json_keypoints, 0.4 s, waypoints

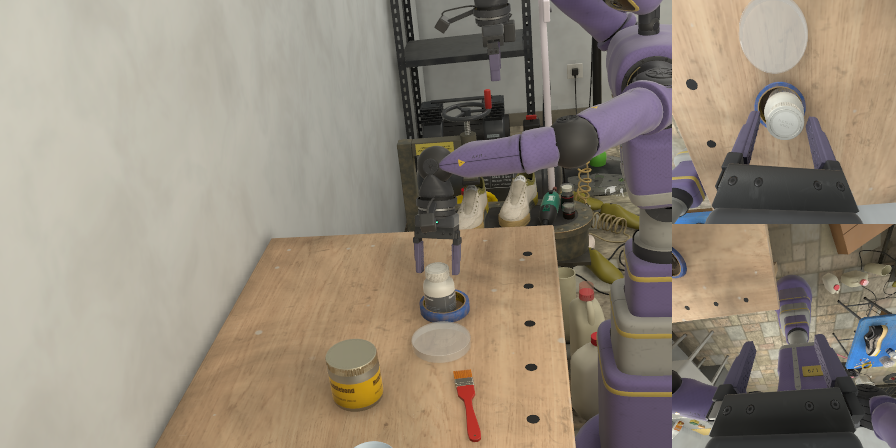R 325 41 1214, 0 0 -100, 0 -100 0, 68. L 434 387 973, 5 29 -96, 98 -18 0, 53. Camera 270 1564 1658, 24 -87 -44, -97 -20 -15
{"right": {"points": [325.5, 41.0, 1333.8, 325.4, 84.7, 1213.7, 325.3, -3.3, 1213.9]}, "left": {"points": [427.7, 352.0, 1087.7, 470.1, 380.3, 973.1, 397.9, 393.4, 973.1]}}

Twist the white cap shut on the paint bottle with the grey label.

{"right": {"points": [326.4, 40.8, 1333.5, 326.0, 84.4, 1213.4, 325.9, -3.6, 1213.6]}, "left": {"points": [443.3, 350.2, 1086.9, 451.4, 389.8, 972.7, 418.8, 382.7, 972.8]}}
